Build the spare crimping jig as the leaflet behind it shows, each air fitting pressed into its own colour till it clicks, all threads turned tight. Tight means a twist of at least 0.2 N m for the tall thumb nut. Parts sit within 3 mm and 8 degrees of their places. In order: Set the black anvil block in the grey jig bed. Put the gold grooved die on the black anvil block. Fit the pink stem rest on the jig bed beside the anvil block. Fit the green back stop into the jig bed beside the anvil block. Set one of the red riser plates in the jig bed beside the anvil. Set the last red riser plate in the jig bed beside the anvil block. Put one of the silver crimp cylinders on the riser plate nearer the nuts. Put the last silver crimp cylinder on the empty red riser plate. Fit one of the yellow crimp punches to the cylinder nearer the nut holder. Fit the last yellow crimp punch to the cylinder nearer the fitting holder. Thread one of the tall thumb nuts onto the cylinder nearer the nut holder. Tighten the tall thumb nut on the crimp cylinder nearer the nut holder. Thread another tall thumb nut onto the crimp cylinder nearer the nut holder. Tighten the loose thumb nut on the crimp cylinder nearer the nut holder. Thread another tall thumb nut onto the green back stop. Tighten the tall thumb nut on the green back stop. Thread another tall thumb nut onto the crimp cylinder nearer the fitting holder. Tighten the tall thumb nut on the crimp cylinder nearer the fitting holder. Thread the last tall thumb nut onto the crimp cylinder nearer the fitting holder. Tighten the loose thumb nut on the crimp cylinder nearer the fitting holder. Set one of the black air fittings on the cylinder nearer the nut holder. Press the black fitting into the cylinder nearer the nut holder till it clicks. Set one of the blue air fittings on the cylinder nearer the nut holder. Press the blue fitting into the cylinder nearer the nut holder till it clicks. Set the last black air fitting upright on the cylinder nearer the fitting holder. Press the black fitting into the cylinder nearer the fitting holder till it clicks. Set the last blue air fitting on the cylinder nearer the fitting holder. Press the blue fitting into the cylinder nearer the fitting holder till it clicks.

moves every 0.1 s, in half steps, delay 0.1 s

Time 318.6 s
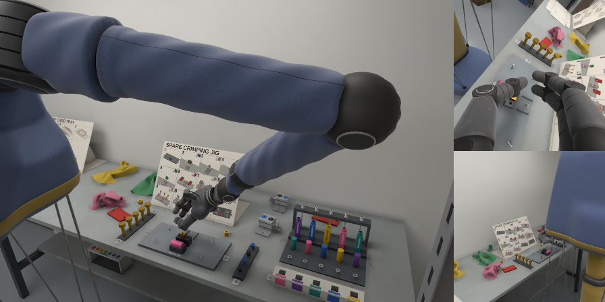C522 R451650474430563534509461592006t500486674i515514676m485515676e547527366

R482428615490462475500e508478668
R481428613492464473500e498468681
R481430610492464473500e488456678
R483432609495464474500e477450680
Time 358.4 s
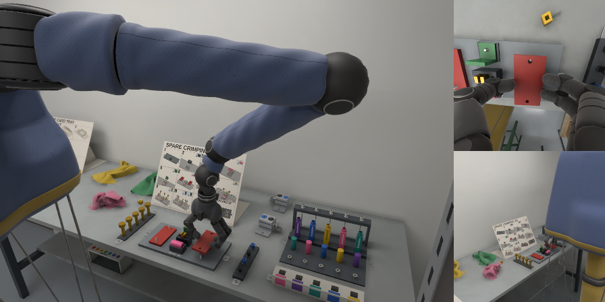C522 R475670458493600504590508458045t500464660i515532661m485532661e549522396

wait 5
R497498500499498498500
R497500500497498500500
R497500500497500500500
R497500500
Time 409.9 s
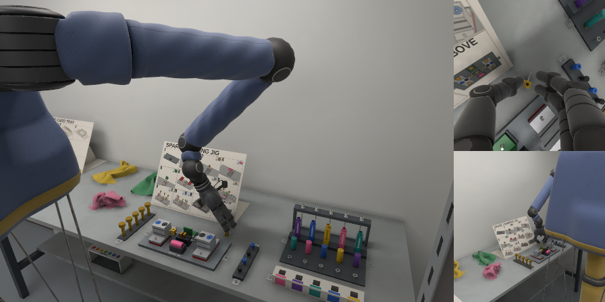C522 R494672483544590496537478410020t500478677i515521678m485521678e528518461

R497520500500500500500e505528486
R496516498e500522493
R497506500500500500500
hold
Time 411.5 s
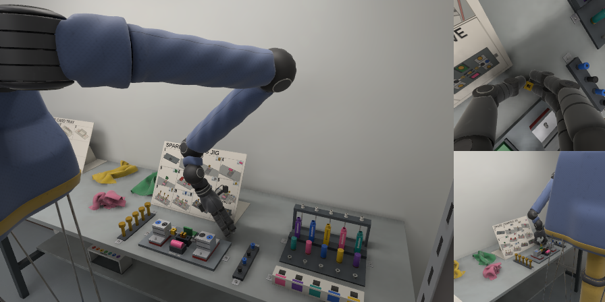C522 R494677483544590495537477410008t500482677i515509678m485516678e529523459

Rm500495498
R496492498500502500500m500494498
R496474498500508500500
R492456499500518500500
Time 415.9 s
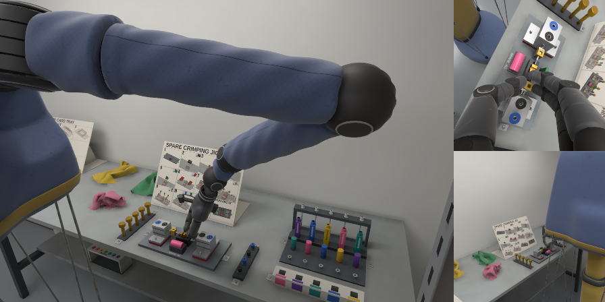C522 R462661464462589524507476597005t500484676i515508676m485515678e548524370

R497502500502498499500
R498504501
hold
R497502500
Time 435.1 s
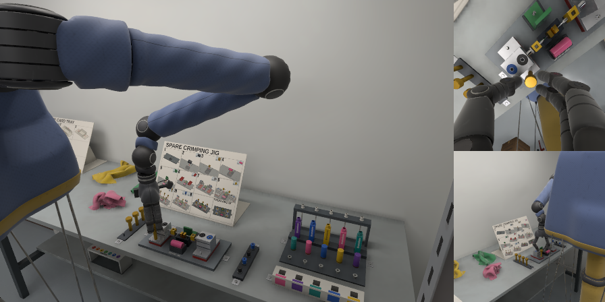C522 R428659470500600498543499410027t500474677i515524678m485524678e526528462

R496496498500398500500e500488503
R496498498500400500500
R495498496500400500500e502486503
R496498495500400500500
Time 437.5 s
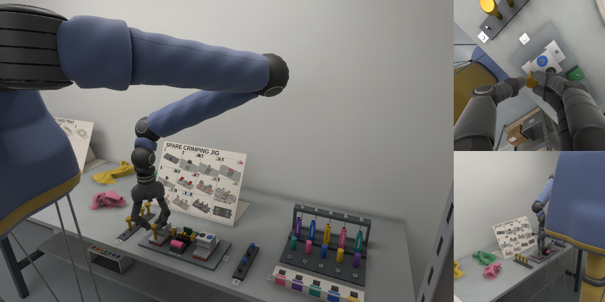C522 R427659469500600498596501528012t500483675i515516677m485517677e525527463

R498496501502600499500t500522490i500483493m500482493e508506484
R498496501500602500500t500521490
R498496501500602500500
R500496500500602497500t500520491i500484494m500483493e512506486
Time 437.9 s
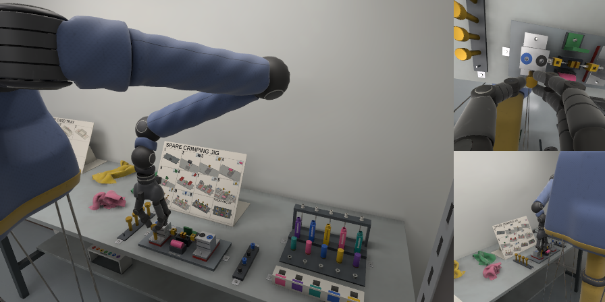C522 R427659469500600498590500457011t500483675i515516677m485517677e526529462

R500496500500600497500i500485494
R500496500500600500500t500519491m500485494
R500496500500600500500t500519492i500486494e510506480
R499496498500600500500t500518492
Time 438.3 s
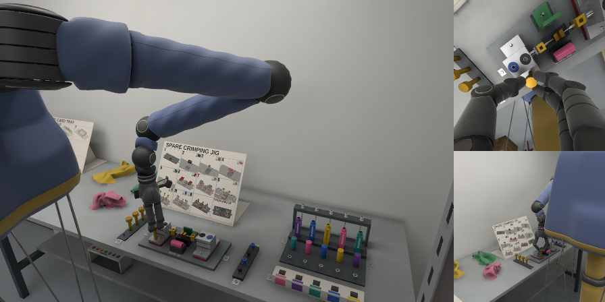C522 R428659470500600498538498408012t500482675i515516677m485517677e527532459

R499496498500600497500
R499496498500600497500i500487495m500486495e507508487
R499496498500600500500t500517493
R500496497500600500500e509498483
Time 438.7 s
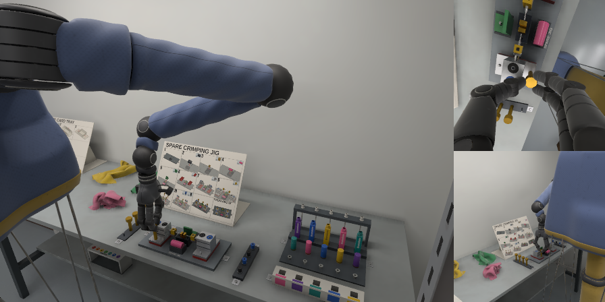C522 R429659470500600498468499405012t500482675i515516677m485517677e527534458

R499496496500600500500e504488495
R498496497499596498500
R498496497499598498500t500515493i500489495m500487495e507502490
R498496497500600500500t500515494i500489496m500488496
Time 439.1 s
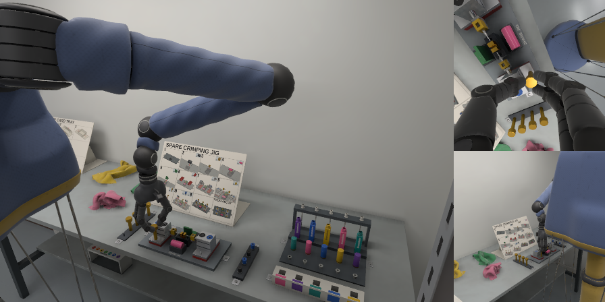C522 R429659469500600498414499450012t500482675i515516677m485517677e528533457

R498496497502600499500e508506484
R498496497500600497500
R498498497499600498500t500514494i500489496m500488495
R496498498500600500500t500513495i500490497m500489496e508508481
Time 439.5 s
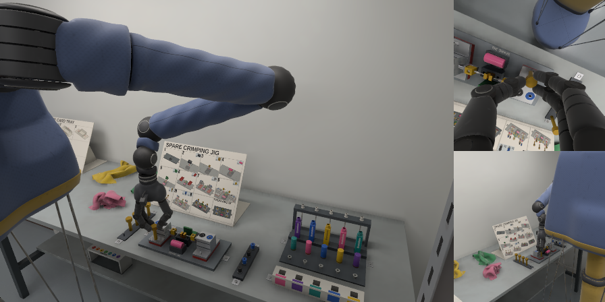C522 R429659469500600499402500519012t500482675i515516677m485517678e528535456

R496496498500598500500t500512495m500490496
R496496498500596500500i500491496e505506486
R496498498500598500500t500511496i500492497m500491497
R496498498500598497500t500510496m500492497e505508491
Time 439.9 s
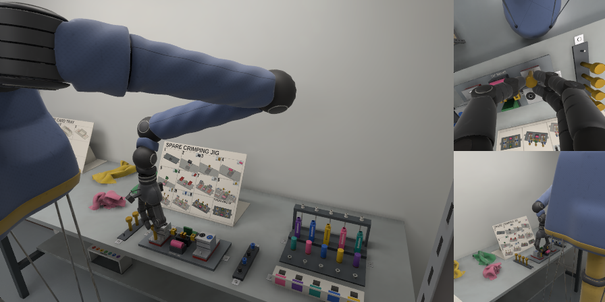C522 R429659468500600498439501579012t500482675i515516678m485517678e529537453

R496496498500596497500i500493497
R494498499500596500500e503502490
R496498498500578500500
R497496500500542500500
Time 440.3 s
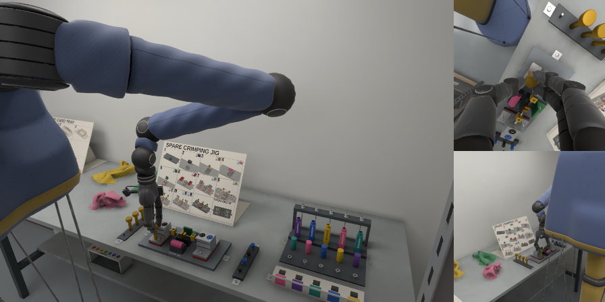C522 R428659468500600498504502600013t500482676i515516677m485517678e529539453

hold
Rt500512495i500492497m500491497
hold
R499496498500496500500t500507497i500495498m500495498
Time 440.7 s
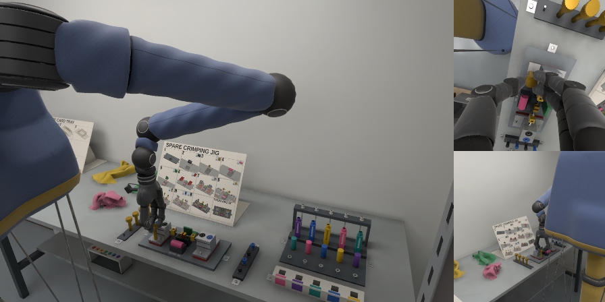C522 R428659468500600498523502597013t500482676i515516677m485517678e529539453

R499496498500490500500t500501500i500499500m500499500
R500496500500478500500t500498500i500501500m500501500
R500496500500462500500t500497500i500503500m500503500
R499496498500440500500t500497500i500504500m500504500
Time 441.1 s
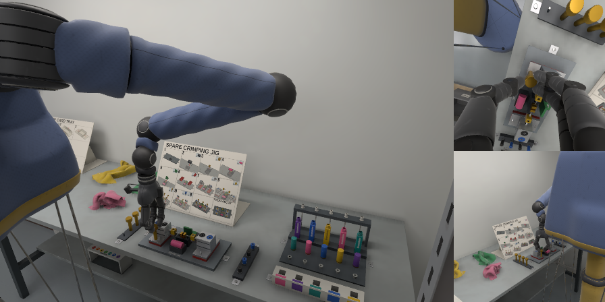C522 R428659468499600498513502599016t500479676i515518678m485518678e529539453

R499498498500420500500t500497500i500504500m500505500
R497498500500408500500t500498500e501488502
R497498500500402500500i500502500m500503500
R498496501500404500500t500499500i500502500m500502500
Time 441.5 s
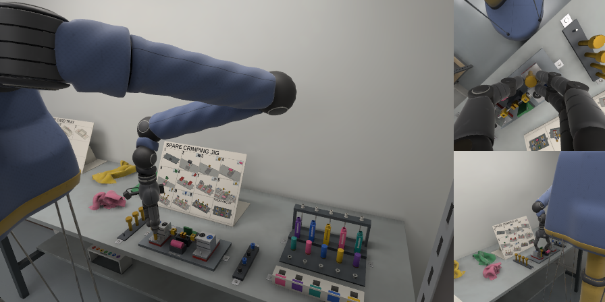C522 R428659468500600498456501590023t500476676i515522678m485522678e529538453

R500498500500402500500t500498500i500502500e506488498
R500498500500402500500m500501500
R498498501500404500500
R497496502500402500500e504488499
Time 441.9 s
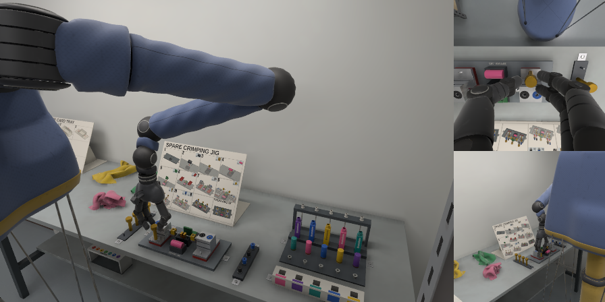C522 R429659469500600498408501539027t500475676i515524678m485524678e529536455

R497498502500402500500
R497498502500404500500e503490500
R497498500500404500500
R497496500500402500500e504486502
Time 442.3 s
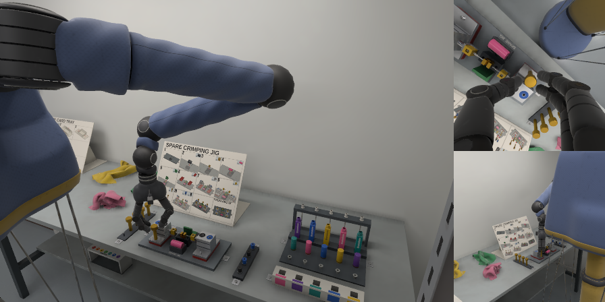C522 R429659469500600498404499471027t500474676i515524678m485524678e528534456

R496498501500400500500
R494498502500400500500
R496498501500400500500e504490499
R496496501500398500500
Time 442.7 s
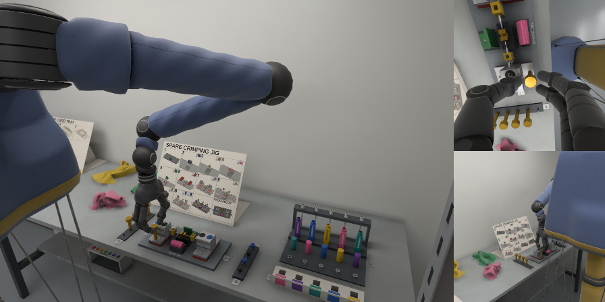C522 R428659470500600498448499415027t500474676i515524678m485524678e527532459

R494498499500398500500e502486503
R494498499500398500500
R496498498500400500500e504486502
R496498498498400501500
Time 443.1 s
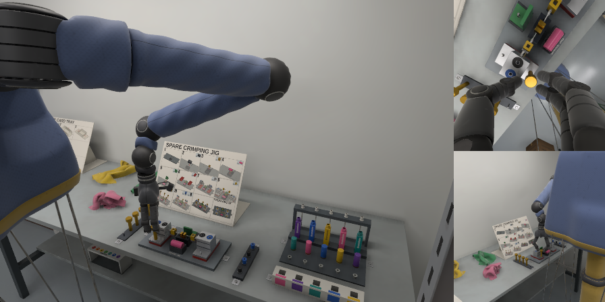C522 R428659470500600499519498402027t500474676i515524678m485524678e526530461

R496498498498398501500
R496496498500398500500e503488500
R495496496501400502500
R493496498501400502500e501484502
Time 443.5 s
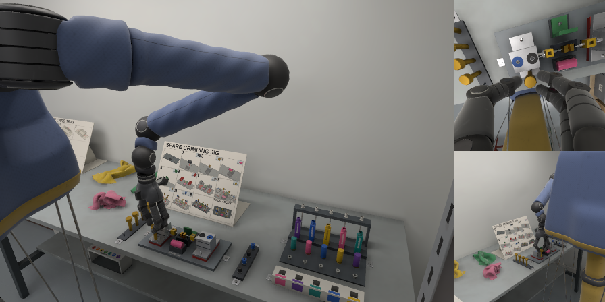C522 R428659469500600498580499440027t500474676i515524678m485524678e525528463

R496500495500398500500
R498498497500398500500
R498498497500400500500
R498496497500402500500e503486500
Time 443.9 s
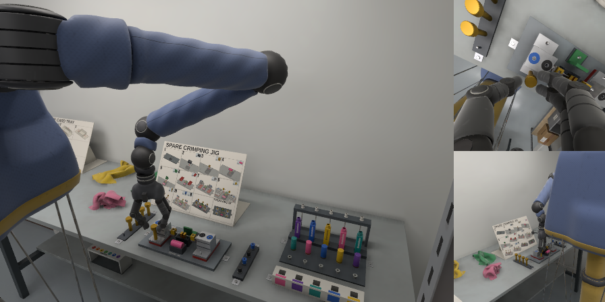C522 R428659469500600499600500509027t500474676i515524678m485524678e525525465

R498498497500402500500
R499498498500404500500
R498498497498404501500e504484499
R499496498498422501500
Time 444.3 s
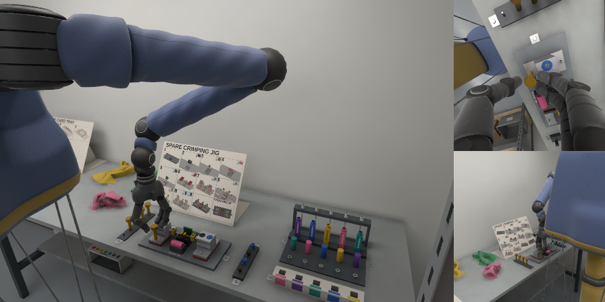C522 R428659469500600499570501571027t500474676i515524678m485524678e524523466

R499498498500460500500
hold
hold
R497496500
hold
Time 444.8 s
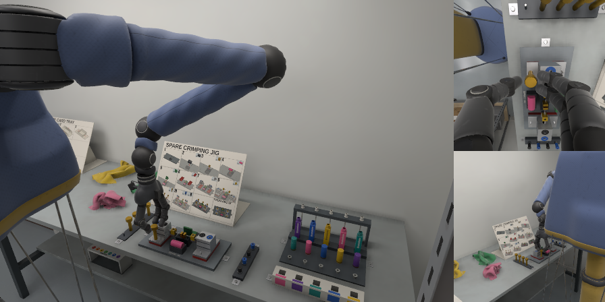C522 R428659468500600498549502587027t500474676i515524678m485524678e524522467

hold
hold
hold
R494496499500502500500t500504500i500496500m500495500
R494496499500504500500
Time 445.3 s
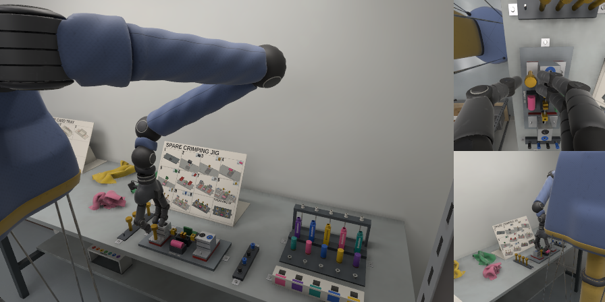C522 R428659469500600498549502587027t500474676i515524678m485524678e524521467

R496498498502508499500i500496500
R496498498502516499500t500504500i500496500m500496500
R497498500500536500500t500502499i500498499m500497499
R496498501500558500500t500513495i500490496m500489496
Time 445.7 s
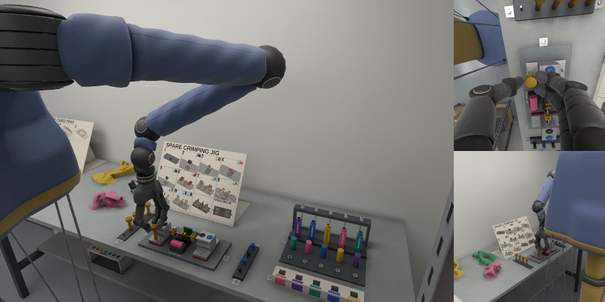C522 R428658469500600499557501582018t500479676i515519678m485520678e523522467

R496498501499580498500t500523489i500483492m500480491
R496498501499592498500t500527486i500480491m500478490e505508491
R496498501500598500500i500481492m500477490
R497496502502600499500t500526487i500480492m500476490e511508484
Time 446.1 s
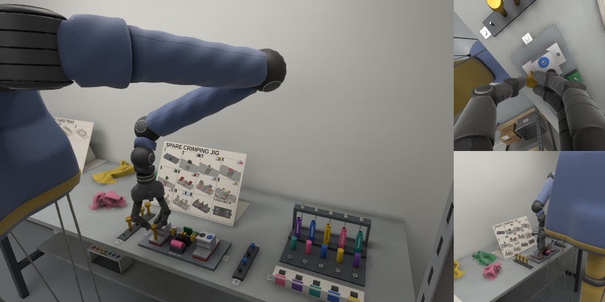C522 R427659469500600498593501536011t500483674i515515676m485518677e524524466

R498496501502602499500t500526487i500479492
R498496501502600499500e507506487
R498496501500600500500i500480492
R497498500500600500500t500524488i500482492m500478491
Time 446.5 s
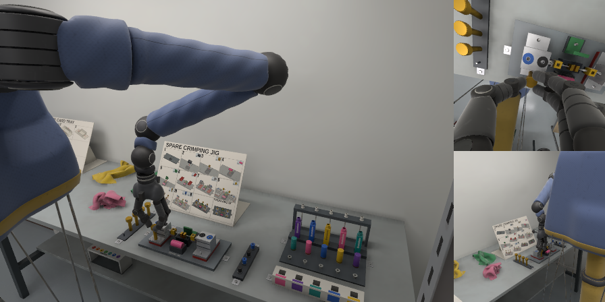C522 R428659470500600499594500465010t500483674i515515676m485517677e525526464

R497498500500600500500t500522489i500483492m500479491e505510484
R497498500499600498500t500521490i500484493m500480492
R497498500499600498500i500485493m500481492
R497498500500600500500t500520491i500485494e510510480
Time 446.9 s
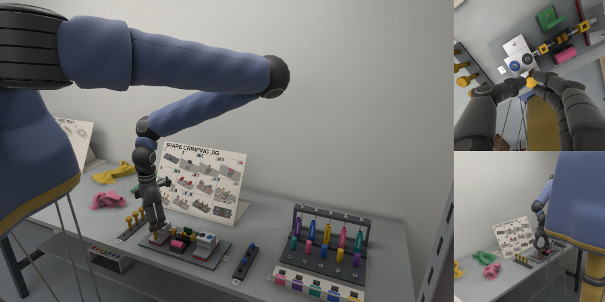C522 R428659470500600498546498411011t500483674i515515676m485518677e526528463

R497498500502600499500
R499498498502600499500m500482493
R497498500500600500500t500519491i500486494e513506480
R497498500500600500500
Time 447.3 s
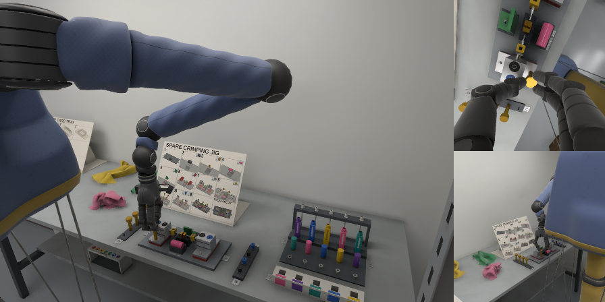C522 R429659470500600499476499403011t500483675i515515676m485517677e527531460

R497498500500600500500
R497498500500600500500e508508481
R497498500502602499500
R496498498502602499500
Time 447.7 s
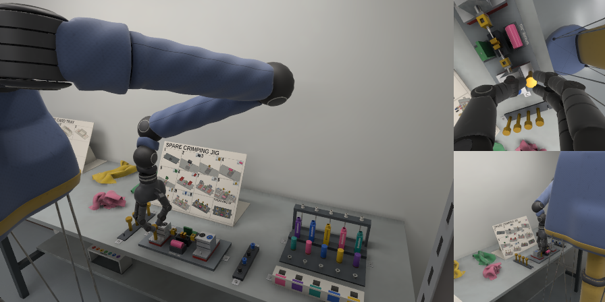C522 R429659469500600498417499444011t500483674i515515676m485518677e528532457

R496498498500600500500e508506484
R497498500500600500500
R497498500500600500500
R496498498500602500500
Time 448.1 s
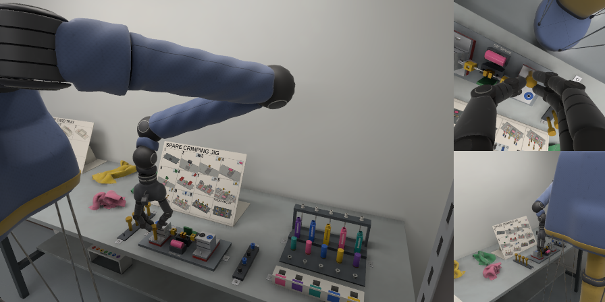C522 R429659469500600498401500513011t500483675i515515676m485517677e528534456

R496498498500600500500e503508485
R496498501502600499500
R496498501502600499500t500518492m500483493
R496498501500598500500e505506486
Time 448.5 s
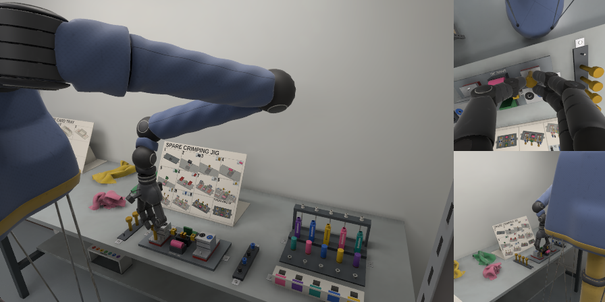C522 R429659468500600499435501576011t500483675i515515676m485517677e528537454

R496498501500596500500
R496498501500596500500
R496498501502598499500e504508489
R497498500502572499500
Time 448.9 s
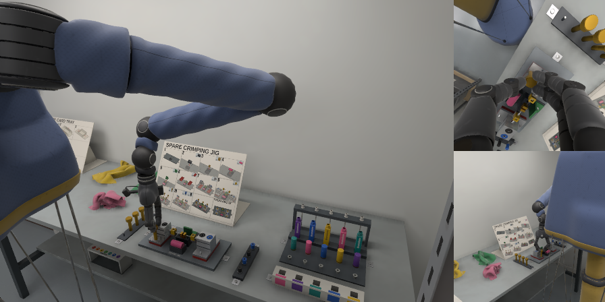C522 R428659468500600498498502600011t500483675i515515676m485517677e529539453

R497498500500534500500
hold
hold
R500496500502494499500t500513495i500491497m500488496
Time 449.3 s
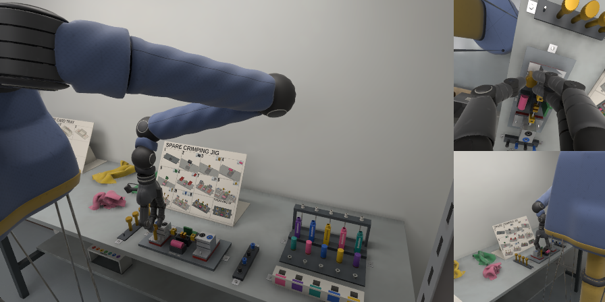C522 R428659468500600498523502597011t500483675i515515676m485517677e529540453

R498496501502484499500t500504499i500497499m500497499
R500496500499466498500t500499500i500501500m500501500
R500496500499450498500t500498500i500502500m500502500
R500498500500428500500t500497500i500503500m500503500e506488495
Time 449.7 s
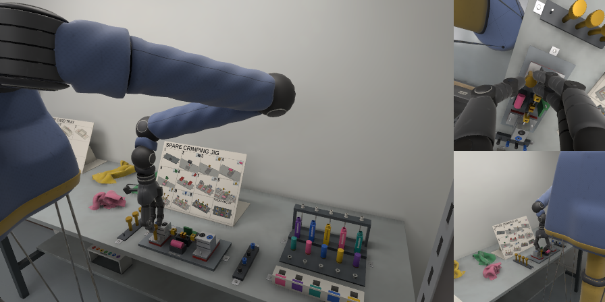C522 R428658468500600498507502600014t500481675i515516677m485518678e528539453

R500498500500410500500i500503500m500503500
R500498500500402500500m500503500
R498498501500404500500t500499499i500501499e506490495
R498496501500404500500
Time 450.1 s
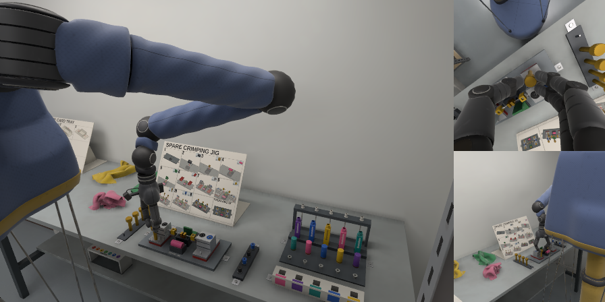C522 R429659469500600498446501584020t500478676i515519677m485522678e528538454

R498496501500402500500t500499500i500503500m500502500
R497498500500402500500t500498501i500504501e506488498
R498498501500404500500t500497501m500502500
R498498501500404500500t500498501i500503501
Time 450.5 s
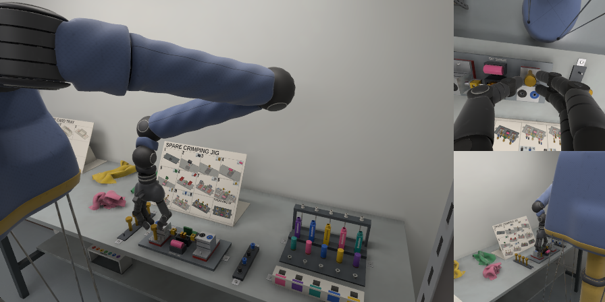C522 R429658469500600499404500529024t500477675i515522677m485523678e528536455

R498498501500402500500t500498501i500502501e503486500
R497498500500402500500
R496496501500402500500
R496498501500402500500
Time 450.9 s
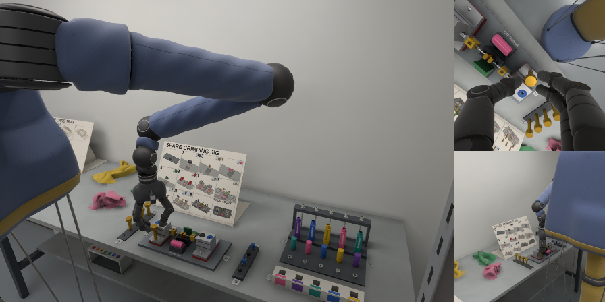C522 R429658469500600499408499460027t500474676i515524678m485524678e528533457

R496498501500400500500e500488503
R496498501500400500500
R494498502500400500500
R494498499500400500500e500490503
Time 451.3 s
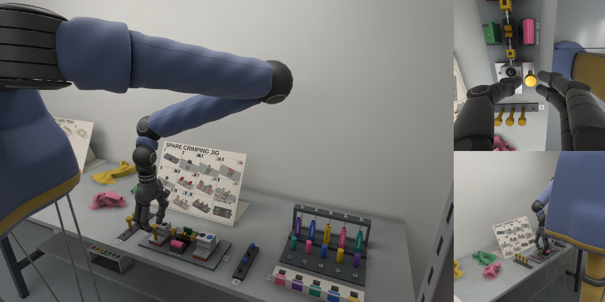C522 R428658470500600499458499409028t500474676i515524678m485524678e527531459

R496498498500400500500
R496496498500398500500
R494498499500398500500e499486506
R494498499500398500500
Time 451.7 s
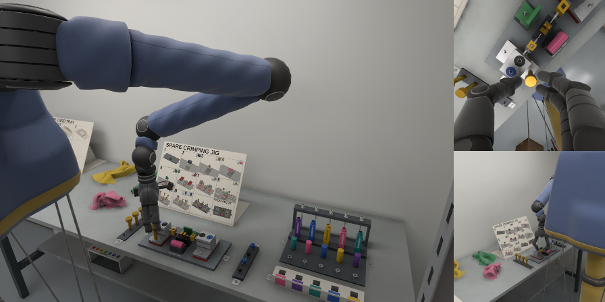C522 R428658470500600498530499405028t500474676i515524678m485524678e526530461

R496498498500400500500
R496496498500400500500
R496496498500400500500e501488502
R495498496500398500500
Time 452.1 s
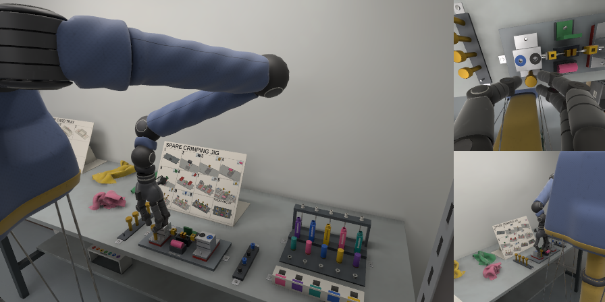C522 R428658470500600499586499449028t500474676i515524678m485524678e525528463

R496498495500400500500e501486502
R498498497500400500500
R499498498500400500500
R498498497498402501500e503488498
